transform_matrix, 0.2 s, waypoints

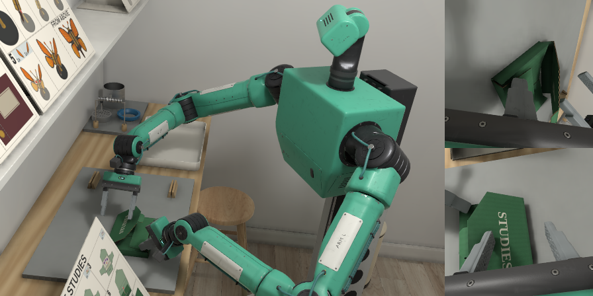R 651 -153 899, 30 54 -79, 90 -43 4, 71. L 596 -40 855, 43 -61 -67, 39 -55 74, 0. Base. Camera 943 1089 1840, -39 -79 -48, -91 39 10
right matrix: 0.319 0.900 0.298 0.651 0.720 -0.434 0.541 -0.153 0.616 0.042 -0.786 0.899; gripper: 0.071
left matrix: 0.816 0.386 0.429 0.596 0.578 -0.547 -0.606 -0.040 0.001 0.742 -0.670 0.855; gripper: 0.000
base: 0.000 0.000 0.000

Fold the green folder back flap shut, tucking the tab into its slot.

right matrix: 0.307 0.898 0.315 0.643 0.726 -0.435 0.533 -0.149 0.616 0.065 -0.785 0.880
left matrix: 0.815 0.394 0.425 0.596 0.579 -0.556 -0.596 -0.039 0.001 0.732 -0.681 0.848
